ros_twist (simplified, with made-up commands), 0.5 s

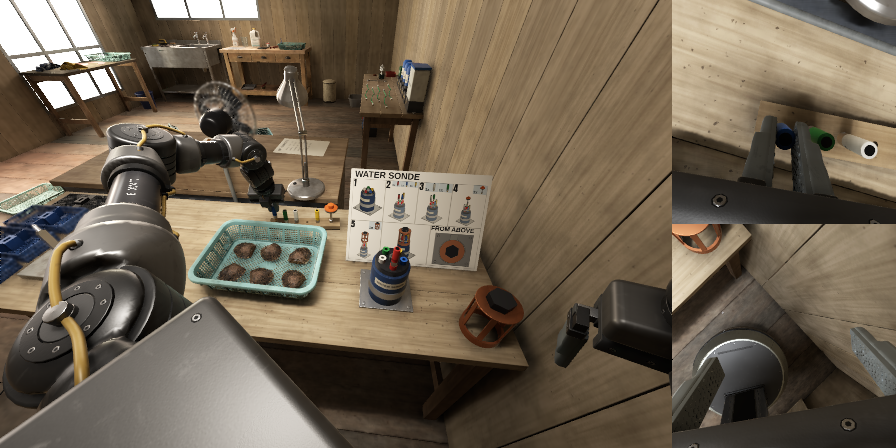R 370 -125 359, 19 -23 -95, 6 -97 25, 110. L 519 695 88, 29 24 -93, 64 -77 0, 14. Head 40 41. Camera 115 55 634, 58 49 -65, 64 -76 0

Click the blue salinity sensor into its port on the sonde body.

right_twist: {linear: {x: 0.000, y: 0.000, z: 0.000}, angular: {x: 0.00, y: 0.00, z: 0.00}}
right_gripper: {position: 0.110}
left_twist: {linear: {x: 0.013, y: -0.121, z: 0.179}, angular: {x: 0.00, y: -0.01, z: -0.26}}
left_gripper: {position: 0.000}
head: {pan: 0.00, tilt: 0.00}
